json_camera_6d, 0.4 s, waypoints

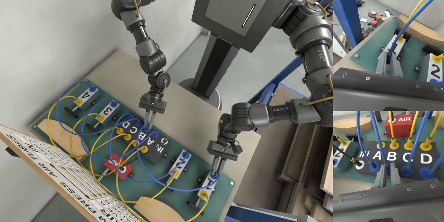R -83 64 728, -25 95 20, -96 -27 5, 12. L 202 250 666, -25 96 10, -97 -26 3, 12. Base. Camera 768, 7 -42 -91
{"right": {"position": [-0.083, 0.064, 0.728], "rotation": [-0.104, 0.180, -0.978, -0.963, -0.266, 0.054], "gripper": 0.012}, "left": {"position": [0.202, 0.250, 0.666], "rotation": [-0.058, 0.089, -0.994, -0.966, -0.258, 0.033], "gripper": 0.012}, "base": [0.000, 0.000, 0.000]}

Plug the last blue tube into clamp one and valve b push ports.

{"right": {"position": [-0.084, 0.068, 0.735], "rotation": [-0.106, 0.215, -0.971, -0.965, -0.257, 0.048], "gripper": 0.000}, "left": {"position": [0.201, 0.252, 0.670], "rotation": [-0.073, 0.114, -0.991, -0.966, -0.256, 0.042], "gripper": 0.000}, "base": [-0.001, 0.000, 0.000]}
